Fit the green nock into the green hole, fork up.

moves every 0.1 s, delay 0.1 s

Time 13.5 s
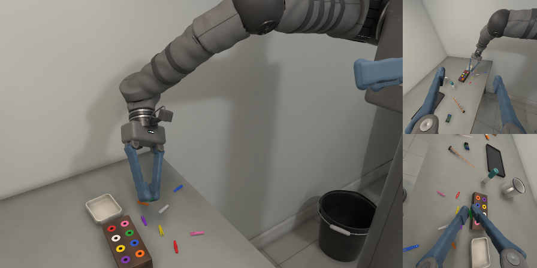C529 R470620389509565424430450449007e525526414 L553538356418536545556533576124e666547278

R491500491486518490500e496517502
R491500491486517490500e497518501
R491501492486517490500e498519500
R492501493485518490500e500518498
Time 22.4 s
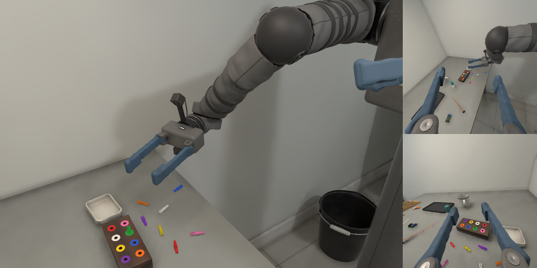C529 R468603392445510417417500556061e537534400 L553538356418536545556533576124e666547278

hold
hold
hold
hold
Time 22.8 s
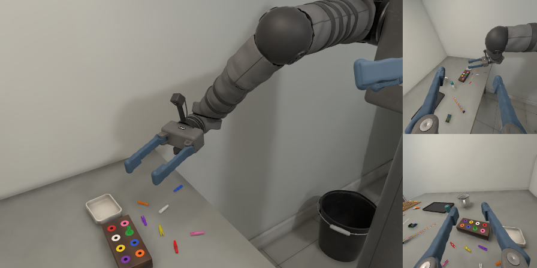C529 R468603392445510417417500556061e536534400 L553538356418536545556533576124e666547278

hold
hold
hold
hold
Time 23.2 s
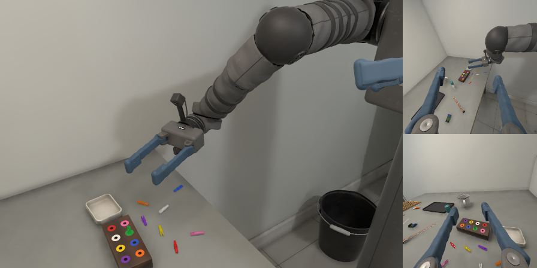C529 R468603392445510417417500556061e536534400 L553538356418536545556533576124e666547278

done
